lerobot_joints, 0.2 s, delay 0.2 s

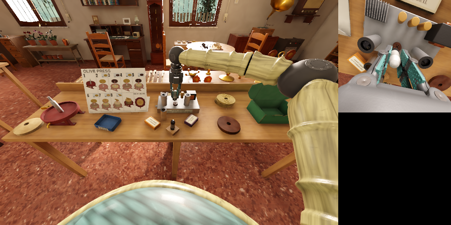R joints 107 4 82 82 108 85 -127, 725 232 149, 0 1 -100, 38 -92 -1, 24. Torso joints 488. Camera 127 31 562, 68 28 -68, 38 -93 0
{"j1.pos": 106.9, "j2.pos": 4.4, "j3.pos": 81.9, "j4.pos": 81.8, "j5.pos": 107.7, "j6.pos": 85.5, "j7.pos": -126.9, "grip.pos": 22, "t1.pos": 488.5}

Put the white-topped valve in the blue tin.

{"j1.pos": 107.1, "j2.pos": 4.6, "j3.pos": 86.5, "j4.pos": 90.8, "j5.pos": 107.3, "j6.pos": 80.1, "j7.pos": -127.5, "grip.pos": 13, "t1.pos": 488.5}
